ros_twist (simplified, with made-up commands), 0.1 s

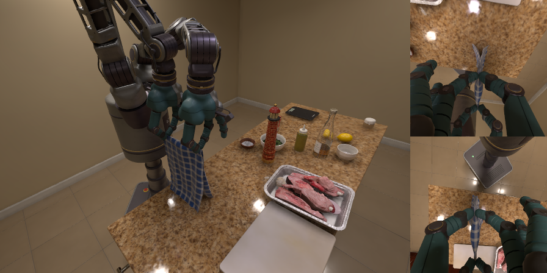R 270 -423 1247, -13 13 -98, 59 81 3, 0, tips 0 -28 230, 37 124 232, 0 1 231, -37 125 232. L 408 -540 1251, -11 12 -99, -58 -81 -3, 0, tips 0 15 232, 37 -125 232, 0 -12 235, -37 -125 232. Camera 466 -1155 1679, -4 84 -53, 100 1 -6

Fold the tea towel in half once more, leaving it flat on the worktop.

right_twist: {linear: {x: -0.058, y: 0.038, z: 0.131}, angular: {x: 0.13, y: 0.00, z: 0.49}}
right_gripper: {position: 0.000}
right_thumb: {thumb_x: 0.000, thumb_y: 0.000, thumb_z: 0.000}
right_index: {index_x: 0.000, index_y: 0.000, index_z: 0.000}
right_middle: {middle_x: 0.000, middle_y: 0.000, middle_z: 0.000}
right_ring: {ring_x: 0.000, ring_y: 0.000, ring_z: 0.000}
left_twist: {linear: {x: -0.003, y: 0.108, z: 0.128}, angular: {x: 0.14, y: -0.05, z: 0.55}}
left_gripper: {position: 0.000}
left_thumb: {thumb_x: 0.000, thumb_y: 0.000, thumb_z: 0.000}
left_index: {index_x: 0.000, index_y: 0.000, index_z: 0.000}
left_middle: {middle_x: 0.000, middle_y: 0.000, middle_z: 0.000}
left_ring: {ring_x: 0.000, ring_y: 0.000, ring_z: 0.000}
